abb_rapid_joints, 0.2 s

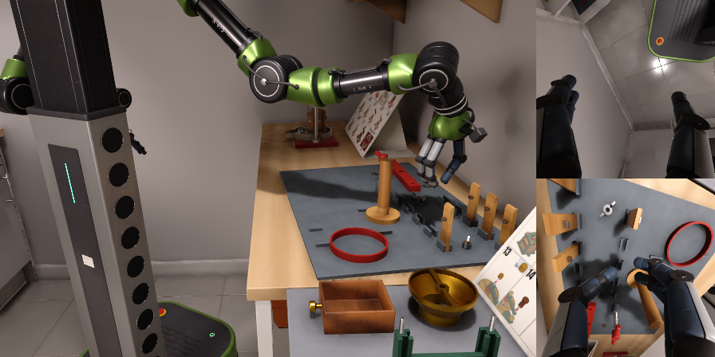R joints 92 41 61 30 -83 127, 108 -859 1023, -4 10 -99, -80 59 9, 22, tips 0 -20 146, 12 19 147, -12 19 146. L joints 0 -43 129 0 -108 0, 190 220 886, 30 0 -95, -95 0 -30, 126, tips 0 75 145, 12 -74 147, -12 -74 147. Torso joints 741. Base. Camera -754 -962 1339, 80 49 -36, 51 -86 -4
T_ROB_R: MoveAbsJ [91.9,40.6,60.7,30.0,-82.8,126.8], vmax, fine, tool0;
T_ROB_R: g_MoveTo 22.3;
T_ROB_R: Set_thumb [0.0,-20.1,145.6];
T_ROB_R: Set_index [11.5,19.4,146.6];
T_ROB_R: Set_middle [-11.5,19.1,146.4];
T_ROB_L: MoveAbsJ [0.1,-42.9,128.6,-0.1,-108.3,-0.3], vmax, fine, tool0;
T_ROB_L: g_MoveTo 126.1;
T_ROB_L: Set_thumb [0.0,75.1,145.4];
T_ROB_L: Set_index [11.5,-74.0,146.6];
T_ROB_L: Set_middle [-11.5,-74.0,146.6];
Set_torso [741.1];
Set_base [0.0,0.0,0.0];

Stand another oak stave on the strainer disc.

T_ROB_R: MoveAbsJ [97.8,46.5,49.3,32.8,-75.4,133.8], vmax, fine, tool0;
T_ROB_R: g_MoveTo 22.0;
T_ROB_R: Set_thumb [0.0,-19.5,145.1];
T_ROB_R: Set_index [11.5,19.8,146.4];
T_ROB_R: Set_middle [-11.5,19.7,146.4];
T_ROB_L: MoveAbsJ [0.2,-42.8,128.6,-0.2,-108.3,-0.3], vmax, fine, tool0;
T_ROB_L: Set_index [11.5,-74.1,146.5];
T_ROB_L: Set_middle [-11.5,-74.1,146.5];
Set_base [0.1,0.1,0.0];
